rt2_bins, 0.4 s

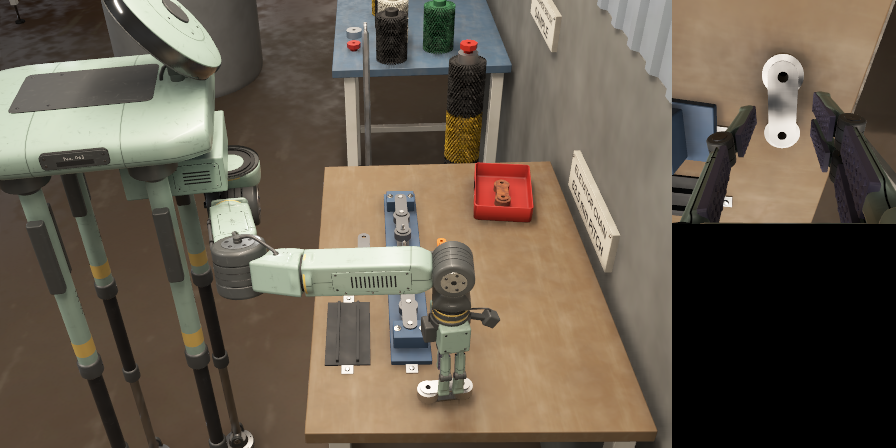R 594 -454 60, 0 0 -100, 1 -100 0, 50. Base. Camera 336 -1332 1069, 7 80 -59, 99 -12 -5

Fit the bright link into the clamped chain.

0 128 128 101 128 128 126 149 128 128 128
